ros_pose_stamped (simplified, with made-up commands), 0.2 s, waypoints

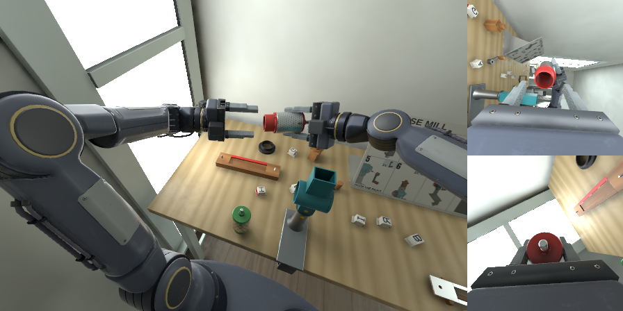R 507 29 1190, 34 87 -37, -45 -19 -87, 57. L 456 125 1199, 34 -94 -5, 1 -5 100, 76. Base. Camera 47 27 1520, 63 23 -74, 35 -94 0
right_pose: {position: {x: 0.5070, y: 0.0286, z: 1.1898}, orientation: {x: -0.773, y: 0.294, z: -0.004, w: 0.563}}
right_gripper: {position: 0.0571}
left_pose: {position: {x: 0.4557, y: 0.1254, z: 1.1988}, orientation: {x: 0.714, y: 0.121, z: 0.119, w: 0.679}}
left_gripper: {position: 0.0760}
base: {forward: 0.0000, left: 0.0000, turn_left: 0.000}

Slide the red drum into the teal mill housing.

right_pose: {position: {x: 0.5067, y: 0.0235, z: 1.1920}, orientation: {x: -0.764, y: 0.305, z: 0.005, w: 0.569}}
right_gripper: {position: 0.0474}
left_pose: {position: {x: 0.4592, y: 0.1206, z: 1.1979}, orientation: {x: 0.698, y: 0.125, z: 0.124, w: 0.694}}
base: {forward: 0.0000, left: 0.0003, turn_left: 0.000}
